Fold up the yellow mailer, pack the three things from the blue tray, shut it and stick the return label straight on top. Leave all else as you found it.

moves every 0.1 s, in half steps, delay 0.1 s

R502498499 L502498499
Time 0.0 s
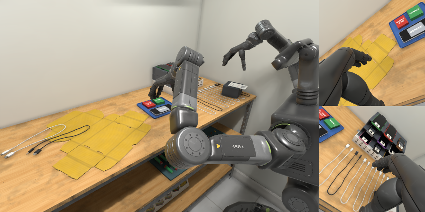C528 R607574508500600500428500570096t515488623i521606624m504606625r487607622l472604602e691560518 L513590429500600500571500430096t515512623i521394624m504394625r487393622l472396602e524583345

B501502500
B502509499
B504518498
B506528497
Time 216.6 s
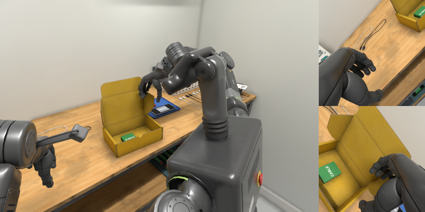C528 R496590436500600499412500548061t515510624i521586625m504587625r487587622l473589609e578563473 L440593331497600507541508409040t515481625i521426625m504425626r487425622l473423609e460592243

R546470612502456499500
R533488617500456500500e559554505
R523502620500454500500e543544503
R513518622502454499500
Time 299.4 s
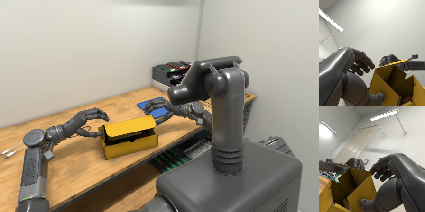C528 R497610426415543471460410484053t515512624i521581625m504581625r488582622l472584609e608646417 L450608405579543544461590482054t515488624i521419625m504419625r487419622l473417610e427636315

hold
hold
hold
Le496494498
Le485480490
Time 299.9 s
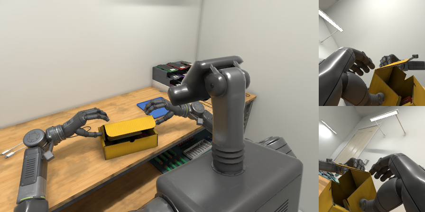C528 R497609425415543471460410484053t515512624i521581625m504581625r488582622l472584609e608646416 L450608404579543544461590482054t515488624i521419625m504419625r487419622l473417610e427635315

Le477466481
L501498497e475458480
Le476456482
Le479458484
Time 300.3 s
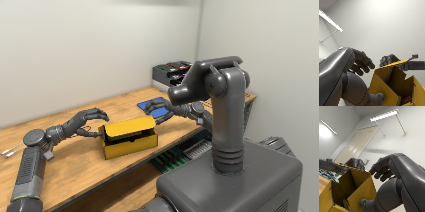C528 R497609425415543470460410484053t515512624i521581625m504581625r488582622l472584609e608646417 L451608404579543544461590482054t515488624i521419625m504419625r487419622l473417610e423630311

Le482464489
hold
hold
hold
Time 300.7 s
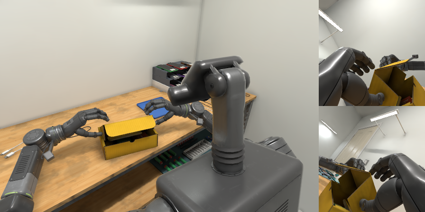C528 R497609425415543470460410484054t515512624i521581625m504581625r488582622l472584609e608646417 L450608404579543544461590481054t515488624i521419625m504419625r487419622l473417610e420623309

hold
L480498493
L461498485500498500500t500503500i500497500m500497500r500497500l500497500e504508502
L460482484494488501500t500508500i500492500m500492500r500491500l500492499e499506482
L477466488488474503500t500513500i500487500m500487500r500486500l500488497
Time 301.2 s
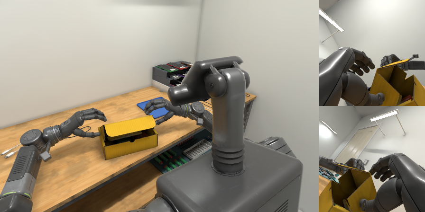C528 R497609425415543471460410484054t515512624i521581625m504581625r488582622l472584609e608646417 L447608403578543544461590481055t515488624i521418625m504418625r487418622l473416610e420623309

L494452490481466504500t500513500i500487500m500487500r500487500l500489496
L503448489480462505500
L513452490480464505500
L521454492480462505500
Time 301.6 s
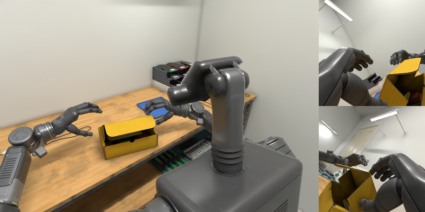C528 R497609425415543471460410484054t515512624i521581625m504581625r488582622l472584609e608646417 L444601402568550553464586465084t515503624i521404625m504404625r487403622l473403606e417620299

L529460495480462505500
L536464495481462504500
L542470497481462504500
Rt500501500 L544476500481464504500e495418464
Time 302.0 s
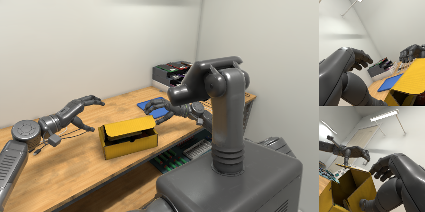C528 R497609425415543470460410484054t515512624i521581625m504581625r488582622l472584609e608646417 L448594401552560561473579445086t515504624i521403625m504403625r487402622l472402605e415610287

L542482501481466504500
L538486501483470503500
L538490501486472504500
L538492501486472504500
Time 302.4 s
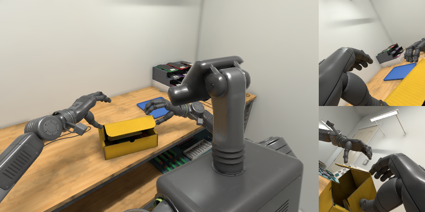C528 R497609425415543471460410484053t515513624i521581625m504581625r488582622l472584609e608646416 L455591401536569563484571431086t515504624i521403625m504403625r487402622l472402605e415595282

L536494502486472504500e503448512
L537496504485470502500
L541498507483466503500
L544502509481464504500
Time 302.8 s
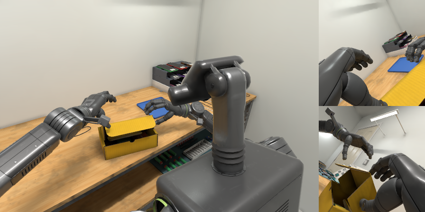C528 R497609425415543471460410484053t515513624i521581625m504581625r488582622l472584609e608646416 L461590402524575561496564423086t515504624i521403625m504403625r487402622l472402605e415585284

Rt501500500 L546504508481462504500
L546506508481462504500
L546510508481462504500
L544512509480462505500e530440600
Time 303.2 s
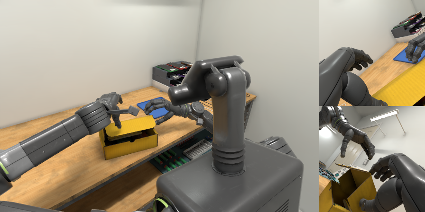C528 R497609425415543470460410484053t515513624i521581625m504581625r488582622l472584609e608646416 L469592403508583555514554417086t515504624i521403625m504403625r487402622l472402605e416578298

L544518509480462505500e540436602
L542520508480462505500
L542522508480462505500
L537526509480464505500
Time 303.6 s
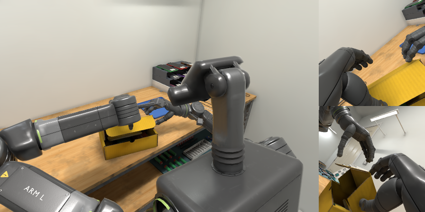C528 R497609425415543471460410484053t516513624i521581625m504581625r488582622l472584609e608646417 L477596405493589544534544417086t515504624i521403625m504403625r487402622l472402605e423567317

Rt499500500 L537528509480464505500
L532538503491472508500
L527550494504484511500e536496555
R513496502 L515546489512496509500e520506530
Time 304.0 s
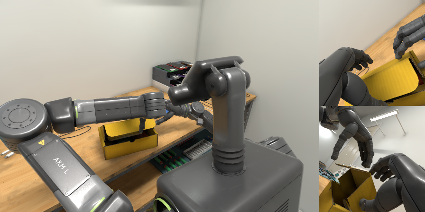C528 R497609425415543470460410484053t515513624i521581625m504581625r488582622l472584609e608646416 L483602406481593531551536422086t515504624i521403625m504403625r487402622l472402605e435560335

R528496509503500501500t500499500i500501500 Le507504512
R535494521503504494500t500494500i500506500m500506500r500506500l500506500 L501506495
R524490534502510480500t500489500i500511500m500511500r500511500l500510498 L501498497
R512488541503518468500
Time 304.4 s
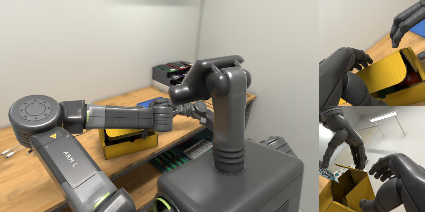C528 R501609427415543471460410484054t515512624i521581625m504581625r488582622l472584609e612645416 L485607405477591535551542425086t515504624i521403625m504402625r487402622l472402605e437561338

R503488542502520464500
R499490542501522462500 L502506496504500502500
R495492540500522463500 L509518495508500507500
R490494538501522465500 L515528494512500509500
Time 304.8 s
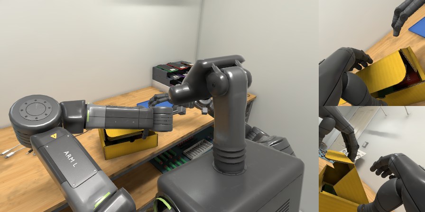C528 R503608436424562482439422489075t515502624i521592625m504592625r488592622l473590609e617631422 L485608405477590536551543425086t515504624i521403625m504402625r487402622l472402605e437561339

R485498534502522464500 L518532494512500509500
R479502531502522464500 L516532495511500507500e525508532
R476504526501522462500 L512532497511500507500e529502530
R470508520500522463500 L509532499510500506500m500501500e528498525
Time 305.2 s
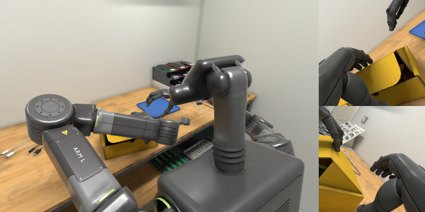C528 R501609444439579492421439499075t515502624i521592625m504592625r488593622l473590609e616619428 L488614405471586542548551429086t515504624i521403625m504402625r487402622l472402605e441563345

R466508513502522464500e450450526 L509530499510500506500e528498525
R463512508502522464500 L506522499507500505500m500502500e521502520
R459508505502522464500 L503510498e513496511
R457514497501520465500 Le502502503
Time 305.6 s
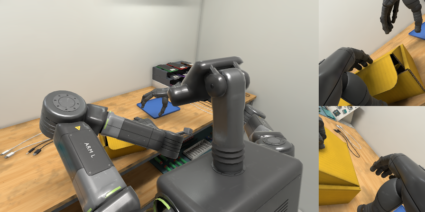C528 R496612448459591499409460511075t515502624i521592625m504592625r488593622l473590609e607610433 L490619406468582548546558432086t515504624i521403625m504402625r487402622l472402605e446563349

R455516494501520465500
R464528493502516471500
R478542494
R493556488501504495500
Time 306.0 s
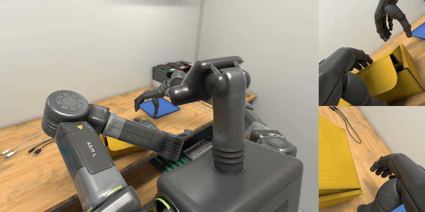C528 R489616448481598503405480523075t515502624i521592625m504592625r488593622l473590609e593603436 L490620406467581548546558433086t515504624i521402625m504403625r487402622l472402605e447563350

R497558479
R499542478 Lm499502501
R498520485
hold
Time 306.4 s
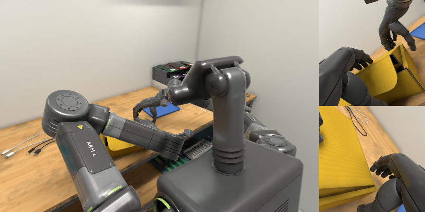C528 R488626446483599504405483524075t515502624i521592625m504592625r488593622l473590609e593608435 L490620406467581548545558433086t515504624i521402625m504403625r487402622l472402605e447563350

Lm500501500
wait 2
Lm501501500
L498498497
R498496497
L498500497
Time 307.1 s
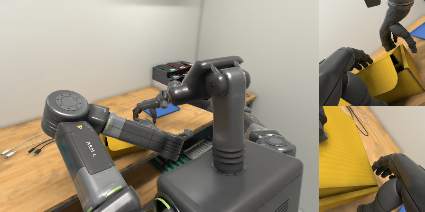C528 R488627445483598504405483524075t515502624i521592625m504592625r488593622l473590609e594608435 L490620406467581548545558433086t515504624i521402625m504403625r487402622l472402605e447563350

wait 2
Lm499501500
R501498497 L499502498
R503498494 L498514501
R504498491 L498524504503500501500
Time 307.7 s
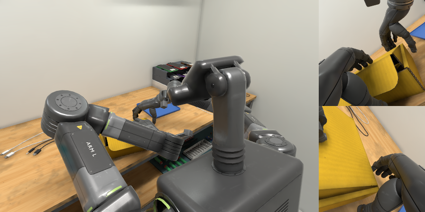C528 R488627445483598504405483524075t515502624i521592625m504592625r488593622l473590609e593608435 L489620406467581548545558433086t515504624i521402625m504403625r487402622l472402605e447563350

L496526505
L496518505503500501500
L495506507499500498500
L494496510496500498500
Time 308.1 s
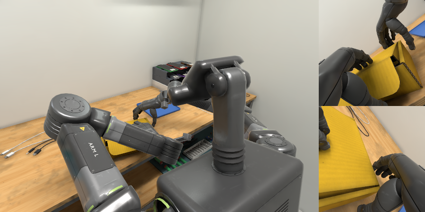C528 R488627444483598504405483524075t515502624i521592625m504592625r488593622l473590609e594608435 L489624407467580549545559433086t515504624i521402625m504403625r487402622l472402605e447566352

L494490513
L494486513e497486490
L493480516496500498500
L489476520493500495500m501500500
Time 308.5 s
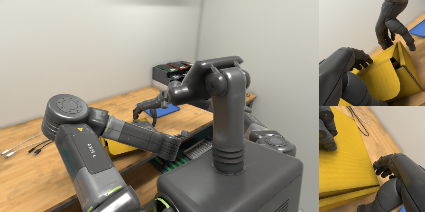C528 R488627444483598504405483524075t515502624i521592625m504592625r488593622l473590609e594608435 L488624409468582548546558432087t515505624i521402625m504403625r487402622l472402605e446565351

L484472525485500490500
L484474525483500487500t500498501
L489480518488500491500t500497501
Lt500496501
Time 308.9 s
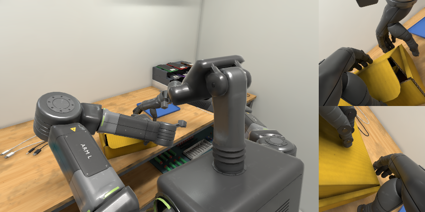C528 R488627444483598504405483524076t515502624i521592625m504592625r488593622l473590609e594608435 L486619413472587541548549428089t515506624i521402625m504402625r487402622l472402605e443562346

Lt500495501
hold
Re497510506 Lt500495501m499501500e493510500
L494492506493500495500t500495501
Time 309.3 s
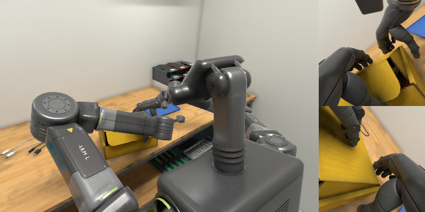C528 R488627444483598504405483524076t515502624i521593625m504592625r488593622l473590609e594608435 L485618414473588539549547427088t515505624i521402625m504402625r487402622l472402605e443562345

L485484522480498486500t500495501
L481476534473498481500
L480484537472498479500t500494501m500502501
L482494533476500482500
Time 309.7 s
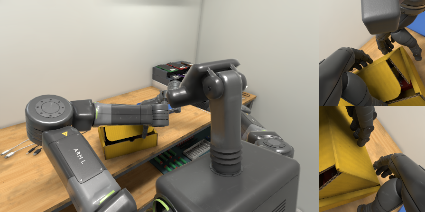C528 R488627444483598504405483524076t515502624i521593625m504592625r488593622l473590609e594609436 L483616419481594527553534422088t515505624i521402625m504402625r487402622l472402605e440563344

L483502531479500484500t501494501r500501499e497508502
Ri501498500 L487504521484500488500
hold
Lm501503500
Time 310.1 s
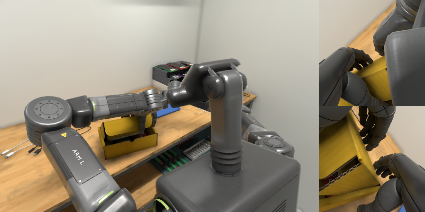C528 R488627444483598504405483524076t515502624i520593625m504592625r488593622l473590609e594609436 L481616424489598515555518419087t515504624i521402625m504402625r487402621l472402605e440564344

Ri501498501
Lr500500501
R501498497501498502500i501497501
R501502497502498508500 L501502495
R501504497504496514500 L501504490499500498500
R502506496505496516500 L503504489495500496500t500495501
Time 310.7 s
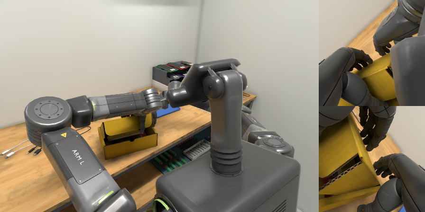C528 R488627444481598505405481524076t515502624i521593626m504592625r488593622l473590609e595609436 L481616423489598515556518419086t515503624i521402625m504402625r487402622l472402605e440564344

R503506498505494516500 L503506489491500492500m500504501
Ri501498500 L503508489488498491500
R501500497500498504500 L503510489485498490500i500502501m499507501r500503501
Ri501497500 L501510490485500490500
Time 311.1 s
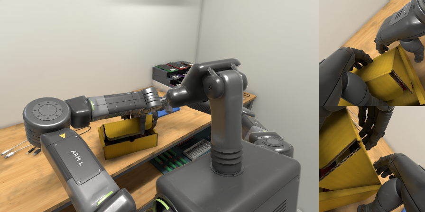C528 R488628444472596506407471521076t515502624i521593626m504592625r488593622l473590609e599613435 L482617422492599512556514418088t515504625i521401625m505399625r487400621l472402605e439565344

L502508492487500489500t501499501i499499501m499505501r500499500l500498499
L501510490487500489500
Ri501497500 L502512487485498490500t501500501i500497500m499504501r501496500l500497499
L500514488485498490500t501500500i500497499m499504501r500496500l500497499
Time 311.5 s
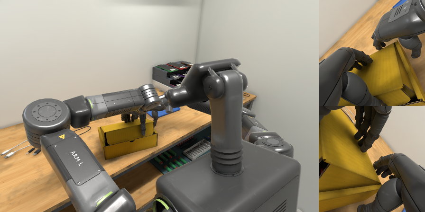C528 R488628444471596506407471521076t515502624i521593625m504592625r488593622l473590609e599613434 L482617421497600505556506418093t515507624i521400626m504397625r487401622l473400605e439566344

R499498498 L500518488484498488500t501502500i500496499m499504502r500495500l500497499
L499520487481500488500t501503499i500496498m498504502r500496500l500498499
R499498498 L500516488484500488500m498504502
L501506490t499503499i500498499r500499500
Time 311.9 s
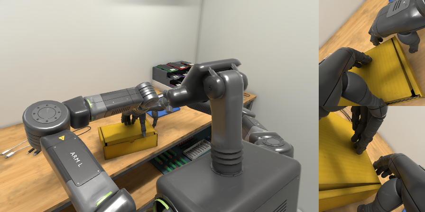C528 R488628444471596506407471521075t515502624i522592625m504592625r488593622l473590609e599613435 L483619419501600498556498418096t516508624i521397625m505396625r488396622l472397603e438568344

hold
Lm499504501
Ri500500501 L500506496496498498500
Ri499502500
Rt500499500i499502500
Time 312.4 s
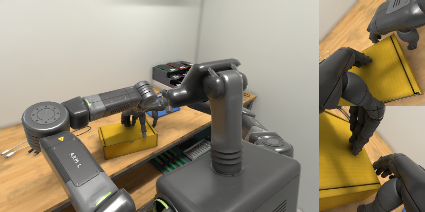C528 R488628444471596506407471521075t515502624i522591626m504592625r488593622l473590609e599613434 L483619418505600494556492418096t515511623i521399626m504394625r488394622l472397603e438568344

Rt500496500i500505500m501503500r500492499l500502500
Rt500491500i502509500m501508500r500466488l502481502
Rt500489499i502511499m502512500r502450465l506454488
Rt501491499i502508499m502511500r502460451l506449462
Ri501504499r502483462l503472451 Lm498504501
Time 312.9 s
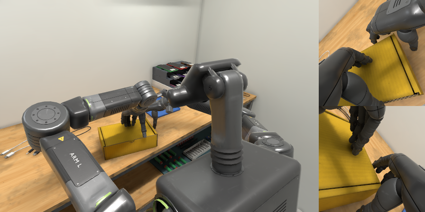C528 R488628444471596506407471520093t515493624i523601625m505600626r488557608l476567610e599613434 L483619418505600494556492418096t515511623i521399626m504394625r488394622l472397603e438568344

hold
Rl500503488
Rr500500498l501500498
Rr500500498l500500498 L497494495
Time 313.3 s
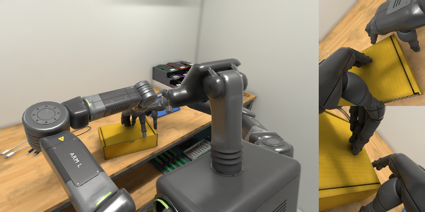C528 R488628444471596506407471521096t516488623i524604625m506606625r490540570l479539562e599613434 L483619418505600494556492418096t515511623i521399626m504394625r488394622l472397603e438568344

Rr500500498l500500498 L496476493t500498501i500497499
R501490502r500500498 L482456473497504499500t500490501i500503500m500506500r500505500l500504502e489480474
R505478509r500500498 L468444445503512501500t500485501i500508500m501509499r500511500l500509504e465478439
R513462515 L452446417505520501500t500488500i500507499m501510499r500511500l500508504e442488407
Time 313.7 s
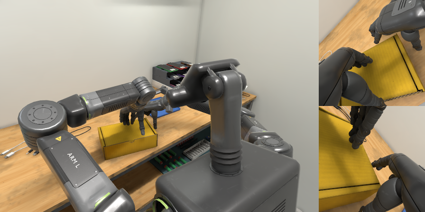C528 R488628445471596506407471520096t516488623i524604625m506606625r490540568l479539560e599613435 L481615416505600493555491417091t515507624i521402627m503400626r488397622l473399604e437566343

R522450515 L443452406507522500500t500493500i500505498m501511499r500511500e435500392
R530444515 L441462402505522501500i500506499m501512500r500511500l500506503
R534442515t500504501i500499500 L442466404505522501500t500498498i500511500m500512500r500511500l500510502
R536450523503502510500t499510502i500494501m500494500 L443470401506522503500t500492499i500512500m500512500r500511500l500511502
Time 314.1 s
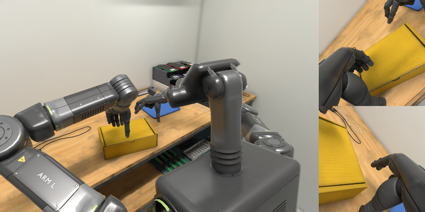C528 R492619448471596506407471520096t516488623i524604625m506606625r490540567l479539559e601609435 L470606399503600497543496410068t515496625i521411625m504415625r488412622l473408608e426565323

R539462531507504524500t500514501i500490500m500488500 L441472402506522503500t500488500i500512500m500512500r500512500l500511500
R541472539511506535500t500512501m500488500 L441472402506522503500t500488500i500512500m500512500r500512500l500511500
R545478541511506540500t500507500i500496498m500488500 L444474403504522502500t500489500i500511500m500505500r500511500l500511500e482538372
R544480544511506540500i500494499m500488500 L444476403504522502500t500490500i500505500m500504500r500506500l500505500
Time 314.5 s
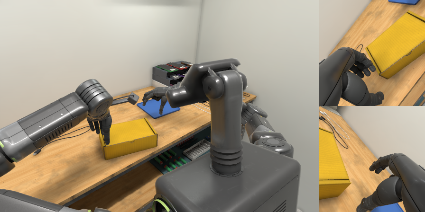C528 R499611455457589512413455521075t515503627i523592626m506594625r490540567l479539559e610610433 L459601380501600501529501404040t515484624i521427625m504430625r488427622l473424609e418572299

R543482542511506540500t499502498i500489500m500488500 L442478404505522501500t500501500m500501500r500503500l500505500
R541486543512506541500t500507499i500488500m500488500 L441478402505522501500t500495499i500504499m500504499
R541488543512506541500t500511500i500488500m500488500 L440478401505522501500t500498500i500502500m500501500
R543488542512506541500t500511500i500488500m500488500 L443476401505522501500t500496500
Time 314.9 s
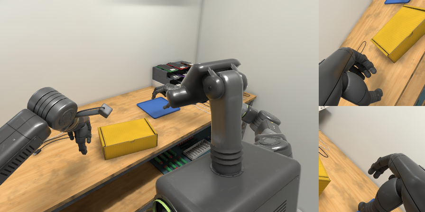C528 R506608463435573520429432520056t515508624i523580625m506579626r490540567l479539559e623615427 L448597362500600505515505401030t515478624i520433625m504433625r488432622l473430609e417582275

R543486542511506540500t500511500i500488500 L442476404505522501500
R542488545511506540500t500510500i500495500m500494500 L455482427504518502500t501489498i500506499m500503500
R539488547511506540500t500510500i500496500m500496500 L477490460t500498500i501500500m500500501
R531492538509506532500t500502499i500497499m500496499r500501499 Lt500495499i500502499m500501499
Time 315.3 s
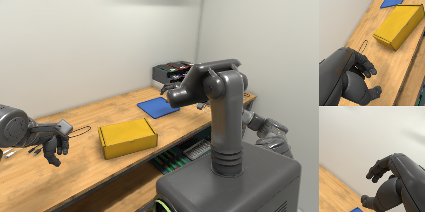C528 R514604472419552528450415516032t515522624i523569626m506568626r490540567l479539559e630622422 L438593346500600509502509400021t516471623i521436625m504434625r488432622l473430609e423592256

R519498521506504518500t501509498i500492499m500494498r500500497l500501498 Lt499504501i500497500m500499500
Rt500503500i500499500m500501500r500501500l501500500 L502498499m500499500
Rt500507499i500499499m500498499r500500499l501500500 Li500498501
Rt499498501i500503501m500503501r500500501l500500501
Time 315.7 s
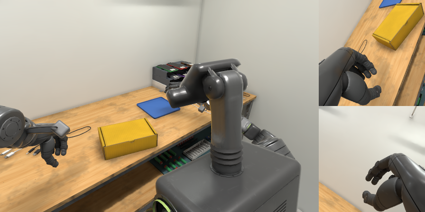C528 R517604476415542531461409515021t516529624i523564625m506565625r490540565l479539559e626634418 L438593346500600509502509400025t515473624i521433625m504433625r488432622l473430609e423592256

Rt500498501
hold
R502498499t500499500 L501498502
hold
